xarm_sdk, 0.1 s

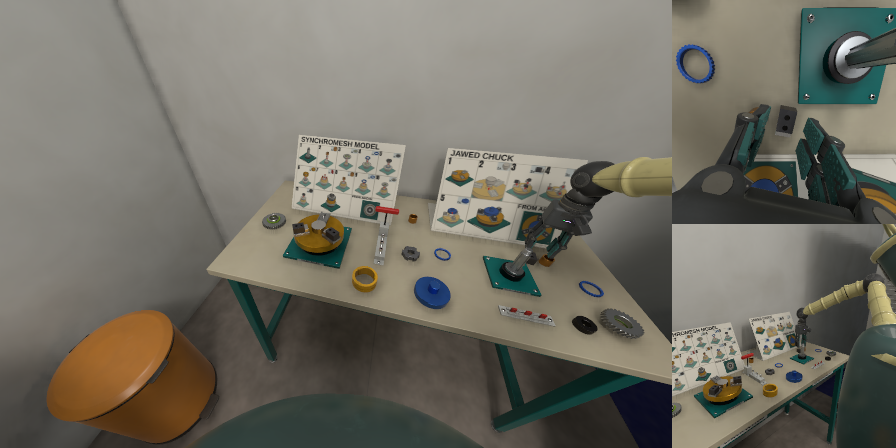R 649 -618 68, 0 0 -100, 49 87 0, 46. Base. Camera 136 2 566, 77 3 -64, 3 -100 0
arm.set_servo_cartesian([649.3, -617.9, 68.5, -179.9, 0.1, 150.6])
arm.set_gripper_position(349)
base.move(0.0, 0.0, 0.0)

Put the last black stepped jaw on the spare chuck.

arm.set_servo_cartesian([650.5, -616.6, 61.8, -180.0, 0.1, 152.6])
arm.set_gripper_position(250)
base.move(0.2, 0.0, 0.0)
